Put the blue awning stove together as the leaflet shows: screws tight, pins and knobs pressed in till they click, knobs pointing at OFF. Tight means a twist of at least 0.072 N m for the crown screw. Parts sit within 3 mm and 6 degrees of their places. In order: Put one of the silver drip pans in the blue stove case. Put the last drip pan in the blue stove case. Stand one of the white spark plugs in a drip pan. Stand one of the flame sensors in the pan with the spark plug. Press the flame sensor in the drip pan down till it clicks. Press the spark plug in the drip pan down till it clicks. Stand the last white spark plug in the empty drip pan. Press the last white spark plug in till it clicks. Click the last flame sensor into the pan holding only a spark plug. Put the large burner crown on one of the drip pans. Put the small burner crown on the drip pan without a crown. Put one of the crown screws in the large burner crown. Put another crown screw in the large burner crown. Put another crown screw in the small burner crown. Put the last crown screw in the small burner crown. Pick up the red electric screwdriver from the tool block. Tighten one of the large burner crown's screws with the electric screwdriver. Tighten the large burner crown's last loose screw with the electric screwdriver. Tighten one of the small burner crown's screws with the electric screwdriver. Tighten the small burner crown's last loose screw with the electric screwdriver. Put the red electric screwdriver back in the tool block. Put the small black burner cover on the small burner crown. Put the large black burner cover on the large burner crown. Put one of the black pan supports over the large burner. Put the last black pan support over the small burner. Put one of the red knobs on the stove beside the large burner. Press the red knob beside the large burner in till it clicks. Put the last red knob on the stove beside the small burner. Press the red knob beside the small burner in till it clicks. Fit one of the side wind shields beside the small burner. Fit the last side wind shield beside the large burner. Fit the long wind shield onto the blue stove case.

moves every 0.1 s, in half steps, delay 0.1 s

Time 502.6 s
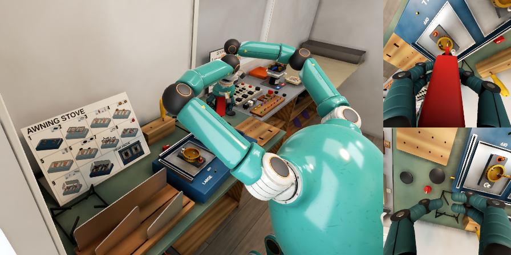C533 R542632526500600500466500406013t500484630i512515630m488514631e617579515 L532628486497595531401501489035t500524644i512472646m488472646e489578408

L498522500
hold
L498522498
hold
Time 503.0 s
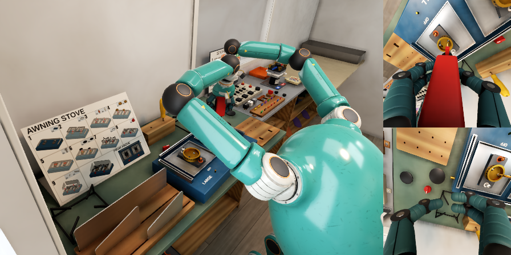C533 R542632526500600500466500406013t500484630i512515630m488514631e617579515 L532628486498595531401501489035t500524644i512472646m488472646e489579408

hold
L496522500
hold
L498522500
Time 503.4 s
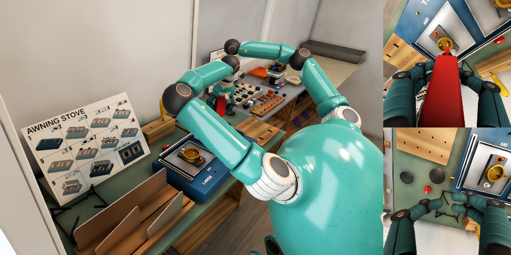C533 R542632526500600500466500406013t500484630i512515630m488514631e617579515 L532628486497595531401501489035t500524644i512472646m488472646e489579408

hold
hold
hold
L496522500
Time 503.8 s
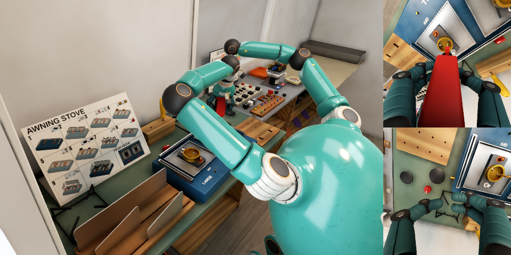C533 R542632526500600500466500406013t500484630i512515630m488514631e617579515 L532628486497595531401501489035t500524644i512472646m488472646e489579408

hold
L498522498
hold
hold
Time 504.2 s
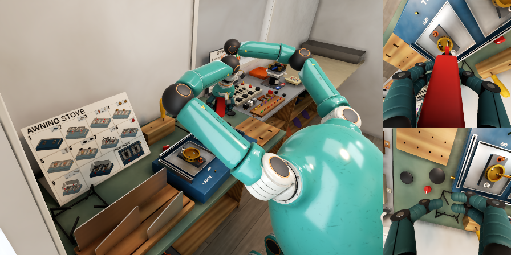C533 R542632526500600500466500406013t500484630i512515630m488514631e617579515 L532628486498595531401501489035t500524644i512472646m488472646e489579408

hold
L496520502
hold
hold
